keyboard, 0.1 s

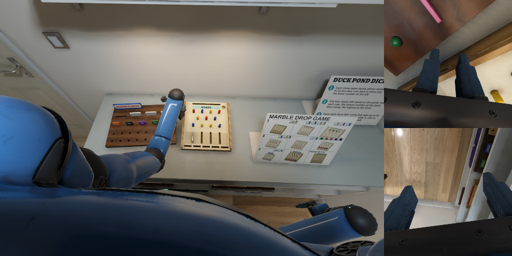R 479 749 -3, 0 100 0, -31 0 95, 94. L -88 788 514, -7 99 8, 70 -1 71, 26. Base. Camera 876, 0 87 50, 100 0 0

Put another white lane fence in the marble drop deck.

L> a4 w5 q4
